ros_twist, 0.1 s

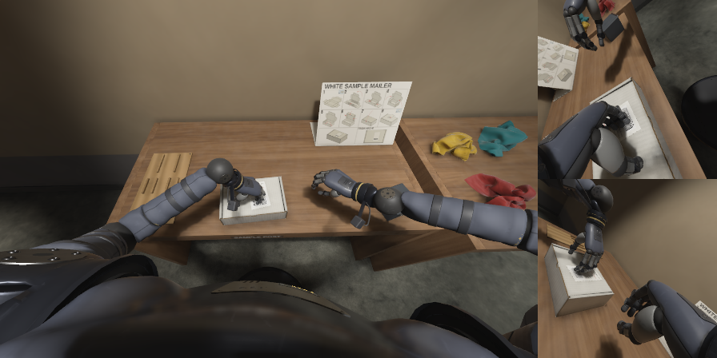R 458 -123 156, 24 34 -91, 53 74 42, 14, tips 15 32 125, 21 62 125, 4 61 125, -12 62 121, -28 64 110. L 399 128 96, -9 21 -97, -41 88 23, 60, tips 15 -8 124, 20 -83 126, 4 -84 125, -13 -86 122, -28 -88 109. Base. Head 8 57. Camera 118 9 720, 54 8 -84, 14 -99 0

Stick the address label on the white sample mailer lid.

right_twist: {linear: {x: 0.000, y: 0.000, z: 0.000}, angular: {x: 0.00, y: 0.00, z: 0.00}}
right_gripper: {position: 0.015}
right_thumb: {thumb_x: 0.000, thumb_y: 0.000, thumb_z: 0.000}
right_index: {index_x: 0.000, index_y: 0.000, index_z: 0.000}
right_middle: {middle_x: 0.000, middle_y: 0.000, middle_z: 0.000}
right_ring: {ring_x: 0.000, ring_y: 0.000, ring_z: 0.000}
right_little: {little_x: 0.000, little_y: 0.000, little_z: 0.000}
left_twist: {linear: {x: 0.001, y: 0.001, z: -0.003}, angular: {x: 0.00, y: 0.00, z: 0.00}}
left_gripper: {position: 0.063}
left_thumb: {thumb_x: 0.000, thumb_y: 0.000, thumb_z: 0.000}
left_index: {index_x: 0.006, index_y: -0.021, index_z: -0.013}
left_middle: {middle_x: 0.000, middle_y: 0.000, middle_z: 0.000}
left_ring: {ring_x: 0.000, ring_y: 0.000, ring_z: 0.000}
left_little: {little_x: 0.000, little_y: 0.000, little_z: 0.000}
cmd_vel: {linear: {x: 0.000, y: 0.000}, angular: {z: 0.00}}
head: {pan: 0.00, tilt: 0.00}
